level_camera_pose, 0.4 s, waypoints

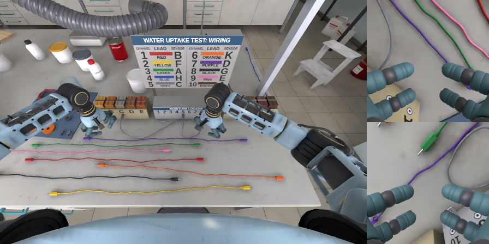R 112 571 335, 0 100 1, -70 0 72, 29, tips 19 -22 109, 19 23 109, -19 23 109, -19 -22 109. L -360 572 340, 0 100 0, -71 0 -70, 29, tips 19 22 109, 19 -23 109, -19 -22 109, -19 22 109. Base. Head 0 56. Camera 643, 0 83 55, 100 0 0
R528643334500600501430500572029t500500500i500500500m500500500r500500500 L410643335500600500429500430029t500500500i500500500m500500500r500500500 B500500500 E500500

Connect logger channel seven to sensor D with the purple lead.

R547643332500600500475500597028m500499500 L401644334500600500471500404028r500499500 E501499
